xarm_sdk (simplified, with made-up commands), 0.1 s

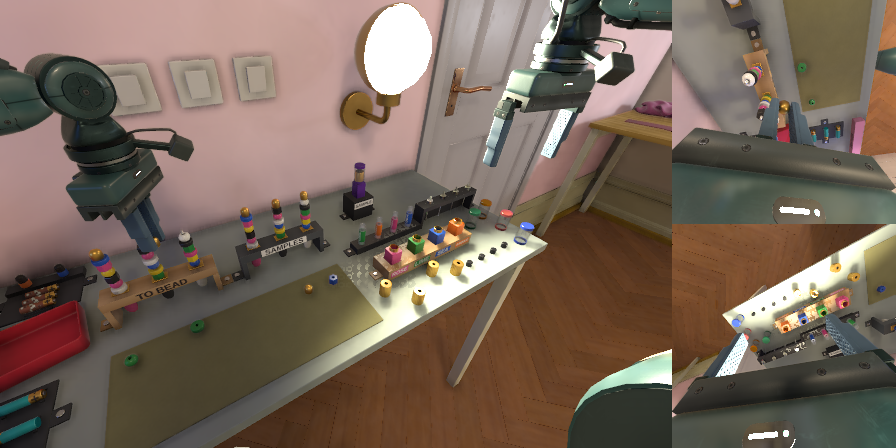R 439 -445 1032, 0 0 -100, 0 100 0, 110. L 510 144 941, 0 -1 -100, -97 23 -1, 15. Base. Camera 113 -26 1209, 77 -24 -59, -30 -96 0
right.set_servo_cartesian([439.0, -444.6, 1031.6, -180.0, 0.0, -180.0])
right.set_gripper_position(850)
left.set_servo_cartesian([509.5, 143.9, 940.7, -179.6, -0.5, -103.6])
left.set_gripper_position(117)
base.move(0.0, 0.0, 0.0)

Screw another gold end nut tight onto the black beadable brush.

right.set_servo_cartesian([439.0, -444.5, 1031.5, -180.0, 0.0, -180.0])
left.set_servo_cartesian([534.7, 164.3, 952.7, -179.6, -0.5, -94.1])
left.set_gripper_position(2)
base.move(0.0, 0.1, 0.0)
